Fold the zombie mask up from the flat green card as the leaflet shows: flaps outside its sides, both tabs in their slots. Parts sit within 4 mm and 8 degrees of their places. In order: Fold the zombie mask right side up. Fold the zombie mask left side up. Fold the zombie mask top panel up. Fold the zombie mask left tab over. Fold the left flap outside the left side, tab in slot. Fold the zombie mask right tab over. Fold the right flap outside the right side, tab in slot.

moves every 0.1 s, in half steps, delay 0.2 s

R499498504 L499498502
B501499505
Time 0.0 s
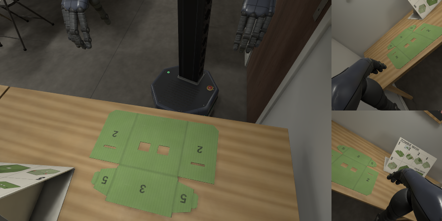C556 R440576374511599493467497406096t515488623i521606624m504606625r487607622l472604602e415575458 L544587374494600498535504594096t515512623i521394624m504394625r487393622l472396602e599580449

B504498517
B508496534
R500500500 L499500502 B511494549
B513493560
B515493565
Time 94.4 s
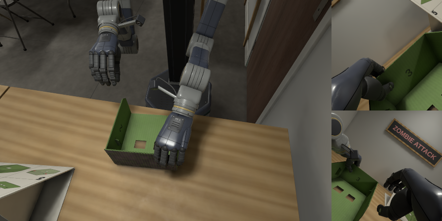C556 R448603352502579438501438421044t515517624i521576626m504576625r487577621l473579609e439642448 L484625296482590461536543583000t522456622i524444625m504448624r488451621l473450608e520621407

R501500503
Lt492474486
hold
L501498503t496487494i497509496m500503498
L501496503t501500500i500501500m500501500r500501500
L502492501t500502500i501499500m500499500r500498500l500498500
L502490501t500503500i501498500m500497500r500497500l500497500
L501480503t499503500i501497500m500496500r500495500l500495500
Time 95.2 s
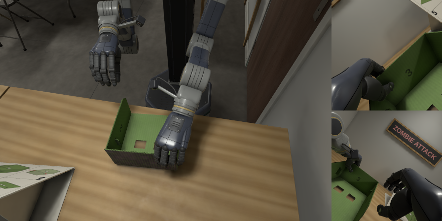C556 R448603352502579438502438421044t515517624i521576626m504576625r487577621l473579609e439643448 L484625296482590461537543583000t522458622i523442626m504447624r488451621l473450608e520621407

L499468502t497509501i500492500m500491501r500493499l499490500
L501456503t495518502i499485500m500484501r500483501l500484501
L502448505t495522502i499482500m500480501r500480501l500478501
L511450521497498501500t496517501i498487500l500482501
L525460546493498502500i498494499m500491500r500489500l501489500
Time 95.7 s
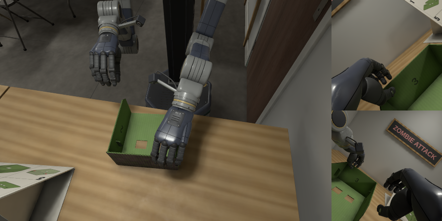C556 R448603352502579438502438421044t515517624i521576626m504576625r487577621l473579609e439643448 L485616297482590460537544582033t518476624i524427626m504430625r488433621l472430609e519618405

L539472571492496503500t498504500r500492500l500495500
L548478587490496505500i499500500e511554556
L554482593490496505500
L555484596490494505500
L554484595490494505500
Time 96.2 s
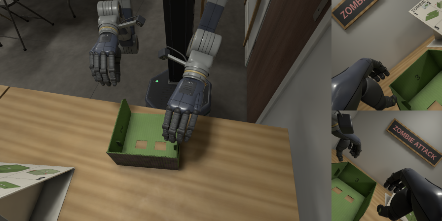C556 R448603352502579438502438421044t515517624i521576626m504576625r487577621l473579609e439643448 L494608313481586453533551579050t515485625i521421625m504421625r488421621l472419610e520627413

L554484595490496505500
L551484590492496505500
L545486579492496503500
L531490554495496502500
L514496525
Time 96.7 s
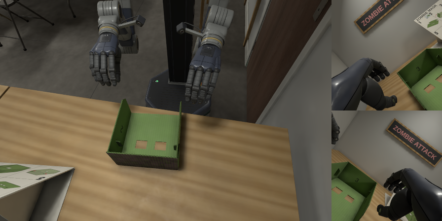C556 R448603352502579438502438421044t515517624i521576626m504576625r487577621l473579609e439643448 L508604337480580443526560575050t515486625i521421626m504421625r488420621l472419610e528640430

L504500506500500500500
hold
hold
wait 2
R501498503
hold
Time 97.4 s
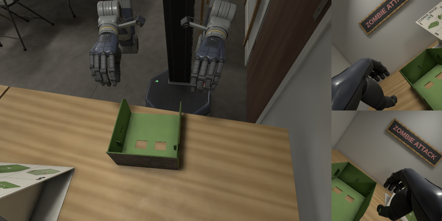C556 R448603352502579438502438421044t515517624i521576626m504576625r487577621l473579609e439643448 L511603342480579442525562575050t515486625i521421626m504421625r488420621l472419610e532642435

R501496503
hold
hold
hold
R499500502
hold
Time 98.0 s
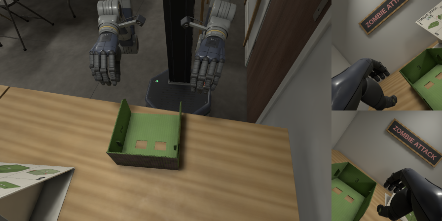C556 R449603352502579438502438421044t515517624i521576626m504576625r487577621l473579609e439642448 L511603342480579442525562575050t515486625i521421626m504421625r488420621l472419610e532642435

hold
hold
hold
hold
hold
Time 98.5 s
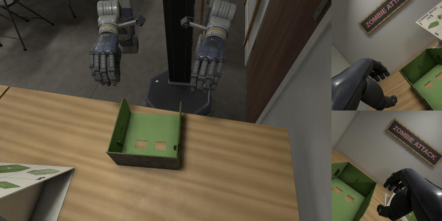C556 R448603352502579438502438421044t515517624i521576626m504576625r487577621l473579609e439643448 L511603342480579442525562575050t515486625i521421626m504421625r488420621l472419610e532642435

done
